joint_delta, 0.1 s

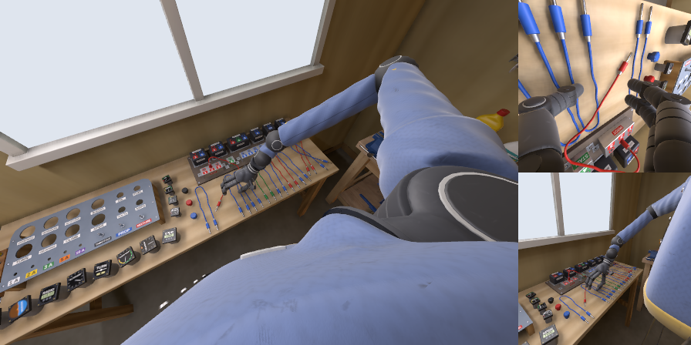R joints 79 49 -122 119 -21 -9 58, 554 -75 53, 6 60 -80, 6 79 61, 73, tips 0 -48 176, 15 48 178, -15 48 178. Torso joints 903. Base. Head -24 57. Camera 121 -36 855, 50 -22 -84, -40 -92 0

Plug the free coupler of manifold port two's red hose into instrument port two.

R496503501495506513498504t500495500i500500500m500500500 B500500500 E501500
